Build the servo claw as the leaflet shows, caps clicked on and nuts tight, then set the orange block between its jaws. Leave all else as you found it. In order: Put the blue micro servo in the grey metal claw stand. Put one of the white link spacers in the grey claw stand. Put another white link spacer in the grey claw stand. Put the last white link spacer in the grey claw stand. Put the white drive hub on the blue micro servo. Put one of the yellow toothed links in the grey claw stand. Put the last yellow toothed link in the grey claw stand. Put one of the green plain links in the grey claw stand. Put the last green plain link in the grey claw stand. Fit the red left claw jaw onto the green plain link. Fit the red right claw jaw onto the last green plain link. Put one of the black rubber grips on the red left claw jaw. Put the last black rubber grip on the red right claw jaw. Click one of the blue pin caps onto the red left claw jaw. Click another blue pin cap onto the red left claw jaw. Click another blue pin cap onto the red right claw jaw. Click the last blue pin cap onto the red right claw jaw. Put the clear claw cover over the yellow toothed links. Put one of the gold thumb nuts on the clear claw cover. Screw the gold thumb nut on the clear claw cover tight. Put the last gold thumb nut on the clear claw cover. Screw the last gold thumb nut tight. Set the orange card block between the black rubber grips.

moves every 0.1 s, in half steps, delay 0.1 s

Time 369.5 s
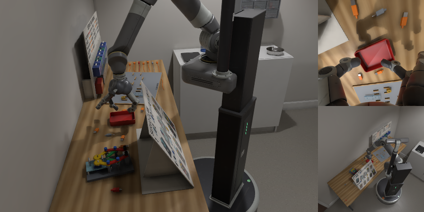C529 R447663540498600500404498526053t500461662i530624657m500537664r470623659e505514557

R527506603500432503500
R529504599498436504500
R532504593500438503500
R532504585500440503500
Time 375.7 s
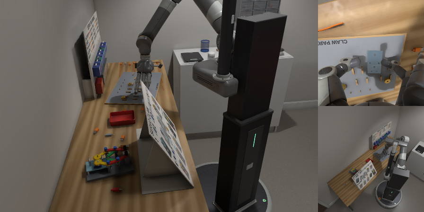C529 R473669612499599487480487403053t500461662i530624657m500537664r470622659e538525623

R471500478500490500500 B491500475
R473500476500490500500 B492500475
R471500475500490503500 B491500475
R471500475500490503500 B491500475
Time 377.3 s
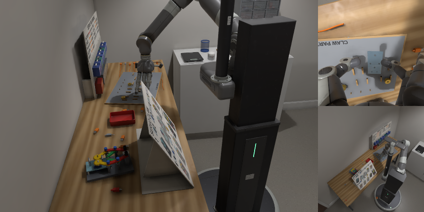C529 R474669612499599487480487403053t500461662i530624657m500537664r470622659e547534617

R473500476500490500500 B492500477
R473500476500490500500 B492500478
R473498473500490500500 B492500478
R473498476499492501500 B492500478
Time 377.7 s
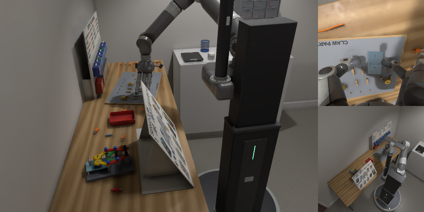C529 R474669612499599487481487403053t500461662i530624657m500537664r470622659e549536615

R474500478499492501500 B492500478
R477500478500492500500 B492500479
R475500476500492500500 B493500480
R475500476500492500500 B493500480
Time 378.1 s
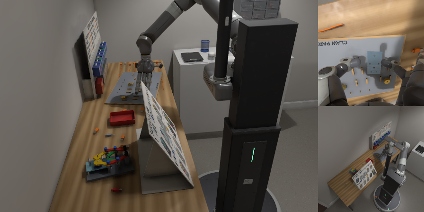C529 R474669612498599487480487403053t500461662i530624657m500537664r470622659e551537614

R475500479500492500500 B493500480
R478500479500492500500 B493500481
R477500478500492500500 B493500482
R478500479501492501500 B494500483
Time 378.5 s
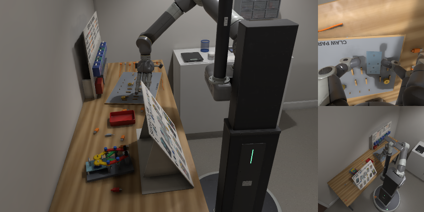C529 R474669611499599487481487403053t500461662i530624657m500537664r470622659e552539612

R480500481501492501500 B494500483
R480498481500492500500 B494500484
R480498481500494500500 B494500485
R481500482500494500500 B495500485
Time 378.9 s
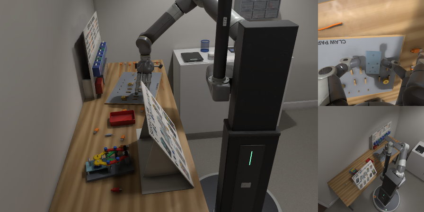C529 R473669611498599487482487403053t500461662i530624657m500537664r470622659e552540610

R482500484500494500500 B495500486
R484500485500494500500 B495500487
R484500482500494500500 B495500487
R485500484500496500500 B496500488
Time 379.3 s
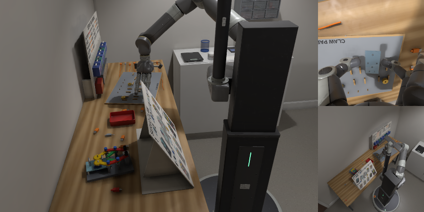C529 R473669610499599487482487402053t500461662i530624657m500537664r470622659e552541608

R486500485500496500500 B496500489
R485500487500494500500 B496500490
R485498487 B497500490
R489498488500496500500 B497500491
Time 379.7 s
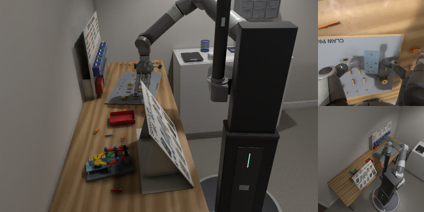C529 R473669609499599487482487402053t500461662i530624657m500537664r470622659e552543607

R491500490500496500500 B497500492
R489500488500496500500 B497500493
R489500488 B498500494
R492500491500498500500 B498500495
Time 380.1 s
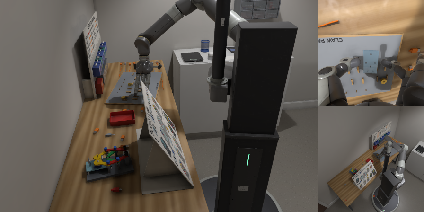C529 R472669608499599487482487402053t500461662i530624657m500537664r470622659e552543605

R495500494499496501500 B498500496
R495498494 B499500496
R496500493 B499500497
R497500494
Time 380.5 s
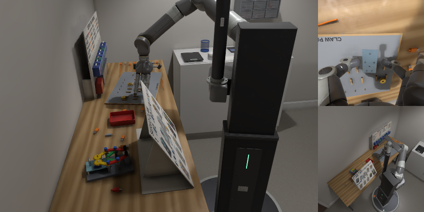C529 R472669608499599487483486402053t500461662i530624657m500537664r470622659e553544605

R497500494501498499500 B500500499
hold
hold
R501500501 B500500502
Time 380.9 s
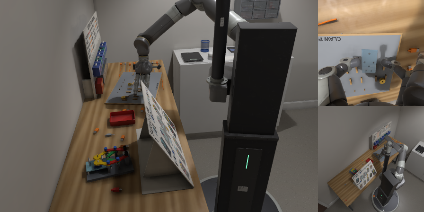C529 R471669608499599487484487402053t500461662i530624657m500537664r470622659e552544605

R499500501
R499500501 B500500503
R503500503 B500500504
R504500504499502501500 B500500504
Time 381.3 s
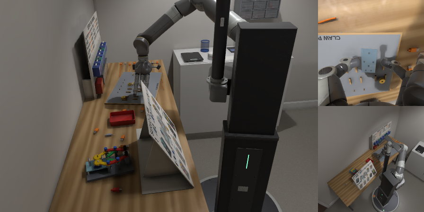C529 R471669607499599487484487402053t500461662i530624657m500537664r470622659e551544604

R504498504 B500500504
R505500506500502500500 B500500505
R507500507 B500500506
R507500507500502500500 B500500507
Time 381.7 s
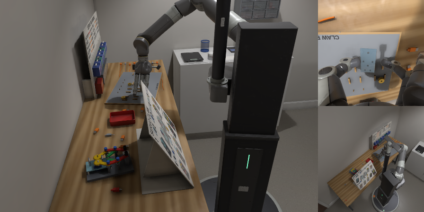C529 R470669607499599487484487402053t500461662i530624657m500537664r470622659e551544604

R508498509 B500500507
R509498510500502500500 B500500507
R508500512500504500500 B501500508
R509500513 B501500509
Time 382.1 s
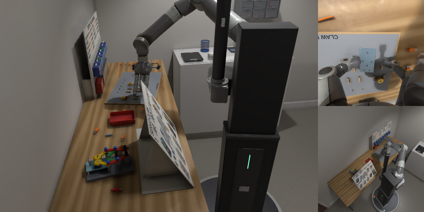C529 R470669606499599487485486402053t500461662i530624657m500537664r470622659e551543604

R509500513500502500500 B500500509
R509500513500504500500 B500500509
R511498515 B500500510
R513500518500504500500 B500500511
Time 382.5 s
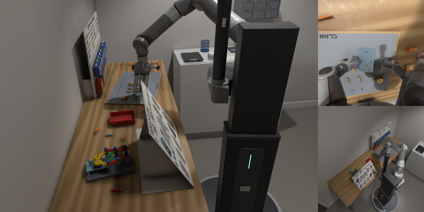C529 R470669606499599486485486402053t500461662i530624657m500537664r470622659e550543604

R513500518500504500500 B501500511
R512498516501504501500 B501500512
R513498518500504500500 B500500513
R515500519500504500500 B500500513
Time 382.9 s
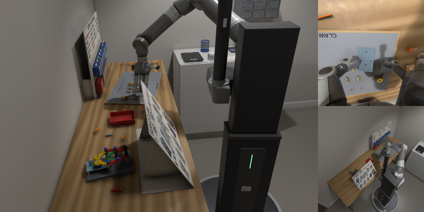C529 R469669605499599487486487402053t500461662i530624657m500537664r470622659e549542604

R516500520500506500500 B501500513
R518500522500506500500 B501500514
R518500522500506500500 B500500515
R518500522501506499500 B500500515
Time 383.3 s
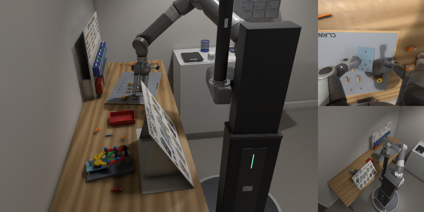C529 R469669605499599487486487402053t500461662i530624657m500537664r470622659e549542604

R517500525501504499500 B501500515
R519500526500506500500 B501500516
R520500528500506500500 B501500517
R520500525500506500500 B500500517
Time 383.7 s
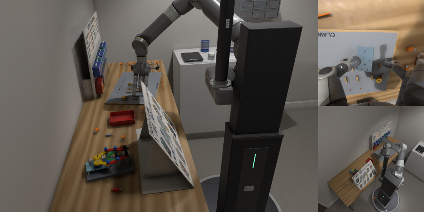C529 R469669604499599487486487402053t500461662i530624657m500537664r470622659e548541603

R520500528500506500500 B500500517
R521500529500506500500 B501500518
R520498528500506500500 B501500518
R521500529500508500500 B501500519
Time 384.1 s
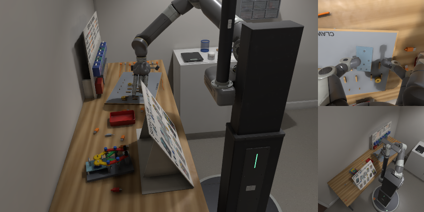C529 R469669604499599487487487402053t500461662i530624657m500537664r470622659e547541603

R523500531500508500500 B501500519
R523500531500508500500 B500500520
R524498532500508500500 B500500520
R524498532500508500500 B501500520
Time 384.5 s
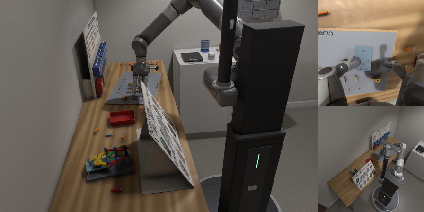C529 R468670603499599487487487402053t500461662i530624657m500537664r470622659e546540603

R524500535500508500500 B501500520
R524502535500508500500 B501500521
R526500534500508500500 B501500522
R526500534500508500500 B501500522
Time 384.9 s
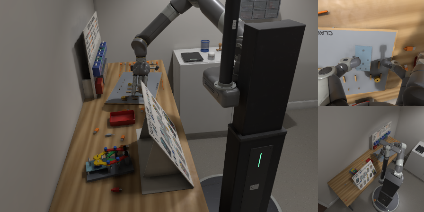C529 R468669603499599487487487402053t500461662i530624657m500537664r470622659e545539602

R525500536500508500500 B500500522
R527500538500508500500 B500500522
R528498537500508500500 B501500522
R528498537500508500500 B501500523
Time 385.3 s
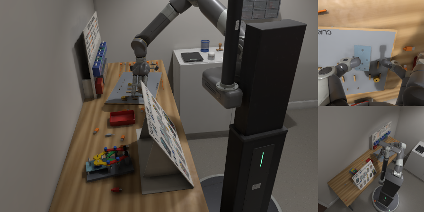C529 R468669602499599487488487402053t500461662i530624657m500537664r470622659e544538602

R527500538500508500500 B501500523
R527500538500510500500 B501500523
R528500539500510500500 B501500524
R528500539501510499500 B501500524
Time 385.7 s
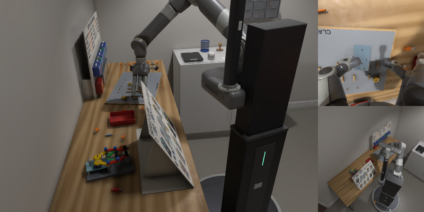C529 R468669602499599487488487402053t500461662i530624657m500537664r470622659e544537601

R528500539501508499500 B501500524
R529500541500508500500 B501500524
R529500541500510500500 B501500524
R529500541500510500500 B501500524
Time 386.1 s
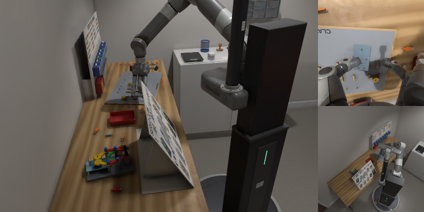C529 R467669602499599487488487402053t500461662i530624657m500537664r470622659e542536600

R528500539500510500500 B500500525
R529500541500510500500 B500500525
R529498541500510500500 B501500525
R531498542500510500500 B501500525
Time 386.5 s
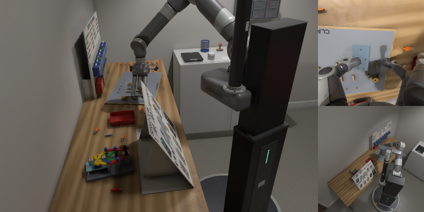C529 R467669601499599487488487402053t500461662i530624657m500537664r470622659e541535600

R529500544499510499500 B501500525
R531500542500508500500 B501500525
R531500542500510500500 B501500525
R531500542500510500500 B501500525
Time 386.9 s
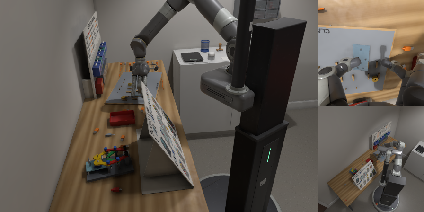C529 R467669601499599487488487402053t500461662i530624657m500537664r470622659e540534599

R531500542500510500500 B501500525
R531500542500510500500 B501500525
R529500544500510500500 B501500525
R529500544500510500500 B501500525
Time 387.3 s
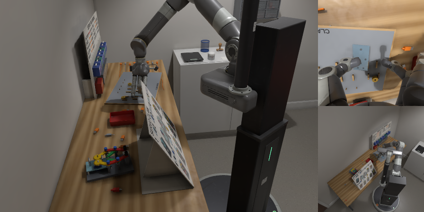C529 R467669601499599487488487402053t500461662i530624657m500537664r470622659e540534598

R531500542501510499500 B501500525
R529500541501510499500 B501500525
R528500542500510500500 B501500525
R529500544500508500500 B500500525
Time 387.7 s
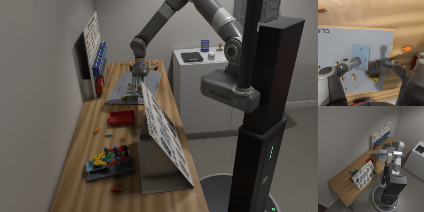C529 R467669601499599487488487402053t500461662i530624657m500537664r470622659e538533597

R531500542500510500500 B500500525
R532500541500510500500 B501500525
R531500542500510500500 B501500524
R529500544500510500500 B501500524
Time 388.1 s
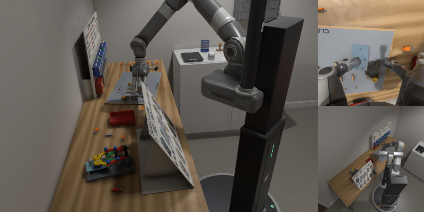C529 R467669601499599487489487401053t500461662i530624657m500537664r470622659e538532596

R529500541500510500500 B501500524
R528500539500508500500 B501500524
R527500541500508500500 B501500524
R528500539500510500500 B501500523
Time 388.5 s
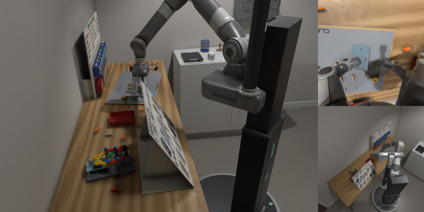C529 R467669601499599487489487401053t500461662i530624657m500537664r470622659e537532595

R529500541500510500500 B501500523
R529500541500510500500 B501500523
R527500541500510500500 B501500523
R528500539501508499500 B500500523
